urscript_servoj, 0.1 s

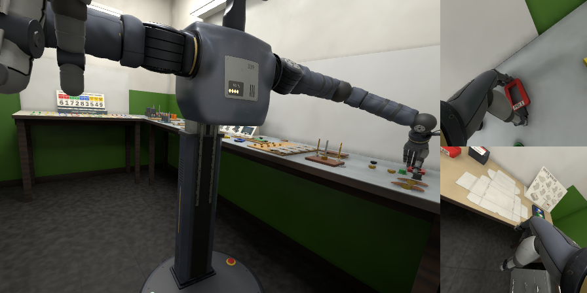R joints 76 89 -60 124 74 -76 44, 454 -395 1037, 0 0 -100, 99 -14 0, 61, tips 15 -6 125, 15 97 126, 6 43 74, -10 41 66, -21 39 60. L joints 52 87 -73 69 56 -69 97, 363 779 834, 0 1 -100, 20 -98 -1, 96, tips 15 8 124, 21 -101 126, 4 -105 125, -13 -104 121, -28 -103 103. Torso joints 652. Base. Camera 611 -375 1025, -82 53 -19, 53 85 8
servoj([1.3343, 1.5612, -1.0532, 2.1677, 1.2841, -1.3264, 0.7662]) # right
rq_move(93) # right
set_thumb([0.015, -0.006, 0.125]) # right
set_index([0.015, 0.097, 0.126]) # right
set_middle([0.006, 0.043, 0.074]) # right
set_ring([-0.010, 0.041, 0.066]) # right
set_little([-0.021, 0.039, 0.060]) # right
servoj([0.9077, 1.5166, -1.2821, 1.1972, 0.9715, -1.2029, 1.6927]) # left
rq_move(1) # left
set_thumb([0.015, 0.008, 0.124]) # left
set_index([0.021, -0.101, 0.126]) # left
set_middle([0.004, -0.105, 0.125]) # left
set_ring([-0.013, -0.104, 0.121]) # left
set_little([-0.028, -0.103, 0.103]) # left
set_torso([0.652])
set_base([0.000, 0.000, 0.0000])

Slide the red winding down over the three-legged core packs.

set_index([0.015, 0.100, 0.125]) # right
set_middle([0.006, 0.043, 0.075]) # right
servoj([0.9081, 1.5163, -1.2818, 1.1966, 0.9724, -1.2029, 1.6919]) # left
rq_move(47) # left
set_thumb([0.015, 0.003, 0.125]) # left
set_index([0.021, -0.102, 0.125]) # left
set_middle([0.004, -0.100, 0.125]) # left
set_ring([-0.013, -0.099, 0.121]) # left
set_little([-0.028, -0.101, 0.104]) # left
set_base([0.000, 0.000, 0.0004])
